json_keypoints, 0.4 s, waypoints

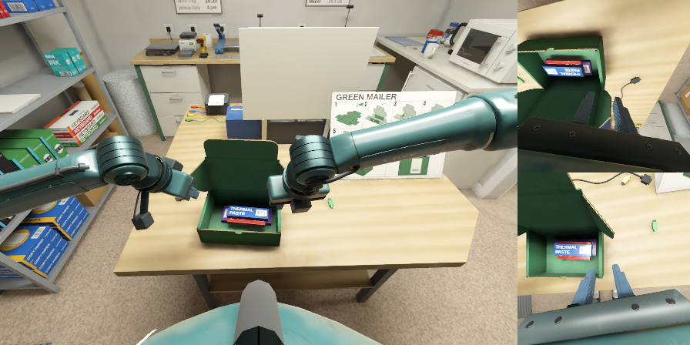R 438 -70 161, 37 5 -93, 15 -99 1, 31. L 468 175 169, 48 -15 -87, 34 94 2, 34. Base. Head 0 43. Camera 112 0 563, 73 0 -68, 0 -100 0
{"right": {"points": [394.1, -75.3, 272.5, 434.2, -44.4, 160.7, 442.0, -95.2, 161.2]}, "left": {"points": [410.5, 193.6, 272.6, 476.8, 200.7, 169.3, 458.6, 149.6, 168.3]}, "base": [0.0, 0.0, 0.000], "head": [0.000, 0.749]}

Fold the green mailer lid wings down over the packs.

{"right": {"points": [446.8, -110.0, 322.2, 471.1, -56.9, 211.7, 511.4, -114.0, 215.3]}, "left": {"points": [471.6, 214.5, 322.4, 535.7, 210.8, 215.1, 489.0, 158.8, 211.8]}}
